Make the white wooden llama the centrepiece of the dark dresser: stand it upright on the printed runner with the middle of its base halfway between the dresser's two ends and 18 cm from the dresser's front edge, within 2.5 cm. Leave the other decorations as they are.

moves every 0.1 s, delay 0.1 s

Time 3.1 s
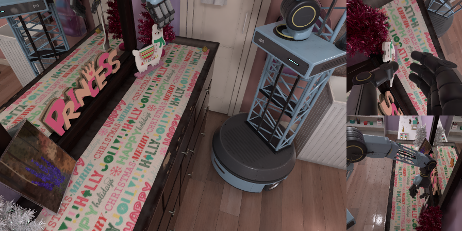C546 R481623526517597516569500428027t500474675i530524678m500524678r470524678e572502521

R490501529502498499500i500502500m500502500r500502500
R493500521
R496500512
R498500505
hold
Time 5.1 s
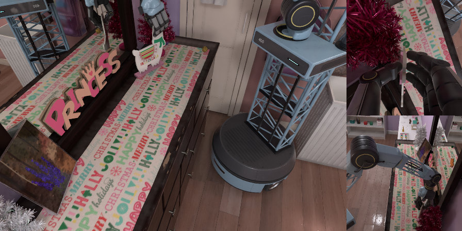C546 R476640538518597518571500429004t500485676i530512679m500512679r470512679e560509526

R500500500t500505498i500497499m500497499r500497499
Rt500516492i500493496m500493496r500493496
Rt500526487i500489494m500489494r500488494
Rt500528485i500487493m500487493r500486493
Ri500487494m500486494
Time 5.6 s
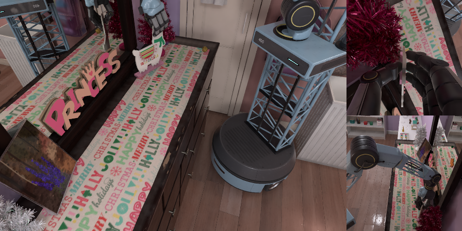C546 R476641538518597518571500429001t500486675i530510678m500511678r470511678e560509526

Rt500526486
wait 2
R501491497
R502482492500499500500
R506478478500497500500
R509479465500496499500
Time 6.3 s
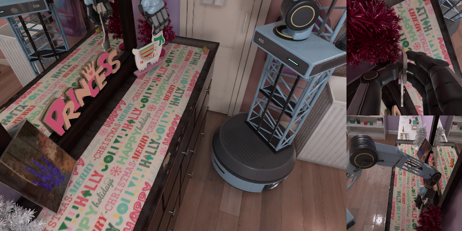C546 R477637536518597518571500430001t500487675i530510678m500511678r470511678e562508526

R510485457499495499500
R511491453499494499500
R509495451499493499500
R506497449499493499500
R502498449499494499500
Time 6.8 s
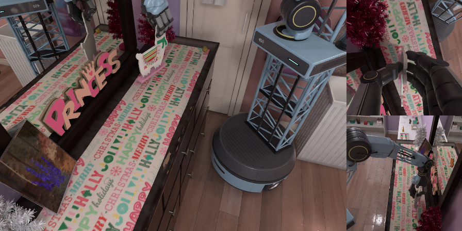C546 R482630514517597519578499438001t500487675i530510678m500511678r470511678e568504518

R499498450499494499500
R497498450498493500500
R495499450498493500500
R493499450498493499500
R491500450499493499500
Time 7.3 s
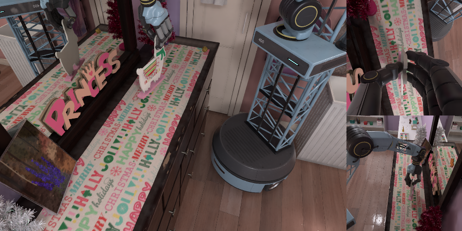C546 R481629486516597520585497448001t500487675i530510678m500511678r470511678e565506509

R491501451499493499500
R491502451498493499500
R490504452498493500500
R490507455499493500500
R493511462499494500500e487517478
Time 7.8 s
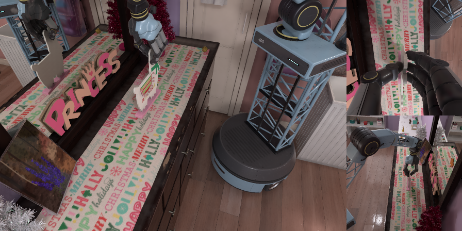C546 R476630459515597521592494460001t500487675i530510678m500511678r470511678e556515498

R494515471499496500500
R497514483499498500500
R498512493
R500507498
hold
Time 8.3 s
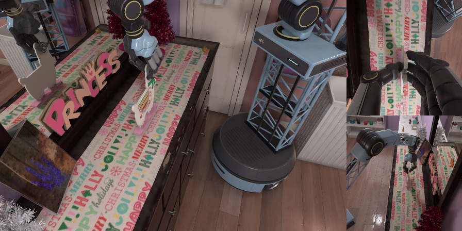C546 R473638445515596521594493466001t500487675i530510678m500511678r470511678e550523489

R500499500
hold
hold
hold
R500502500
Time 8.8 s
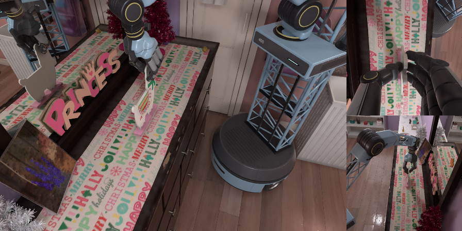C546 R473638445515597521594493466001t500487675i530510678m500511678r470511678e550523490

R499506500
R499508499
R499507499t500525487i500487495r500485493
R500503500499501500500
R500501500
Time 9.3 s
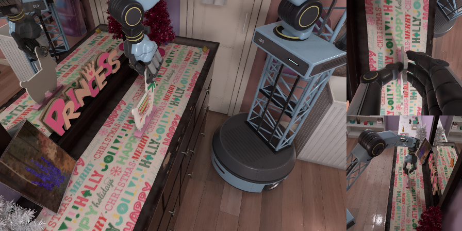C546 R473641445515597521594493466001t500487675i530511678m500511678r470511678e549524489

hold
hold
Rt500519491i500490496m500489495r500488495
R500500501t500507498i500497499m500496499r500496499
Rt500499500i500501500m500501500r500501500
hold
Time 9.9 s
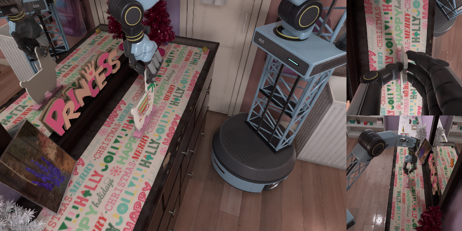C546 R473641445515597520594493466001t500486675i530511678m500511678r470511678e549524489

Rr500501500
R500500500t500500499i500501500m500501500
R500494500t500497500i500503500m500503500r500503500
R500487500t500493500i500508500m500508500r500508500
R501478500t500489500i500510500m500510500r500511500
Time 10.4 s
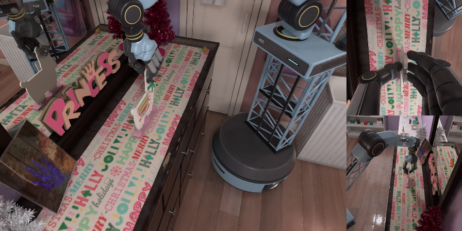C546 R472639445515597520594493466010t500482676i530515678m500516678r470516678e549523490

R501472500t500488500i500512500m500511500r500511500
R500465500t500488500i500512500m500511500r500511500
R501461502t500488500i500512500m500512500r500511500
R507463509t500488500i500511500m500512500r500511500
R514469516t500487500i500511500m500512500r500512500
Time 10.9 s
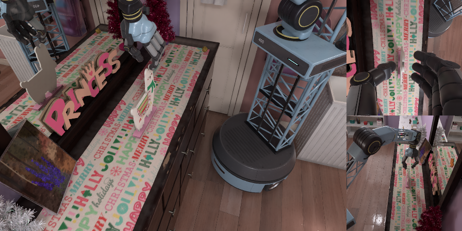C546 R473622446515597520594493466041t500467676i530531678m500531678r470531678e554518492

R517477519t500487500i500511500m500512500r500512500
R515484518501500499500t500488500i500512500m500511500r500512500
R511490514t500488500i500512500m500512500r500512500
R508494510t500488500i500512500m500512500r500511500
R504496506i500509500r500508500
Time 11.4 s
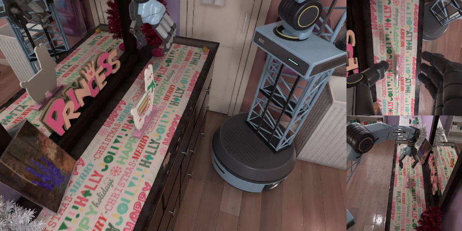C546 R481612455515597520594493466079t500448676i530550678m500551678r470551679e564508498

R501499502500500500500
hold
hold
hold
hold
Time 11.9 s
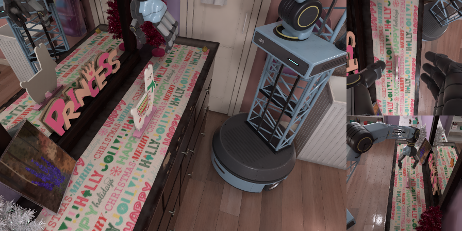C546 R481612455515597520594493466089t500443676i530555678m500555678r470555679e565508498

hold
hold
hold
hold
hold
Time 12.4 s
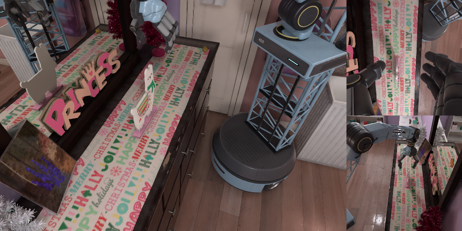C546 R481612455515597520594493466089t500443676i530555678m500555678r470555679e565508498

done
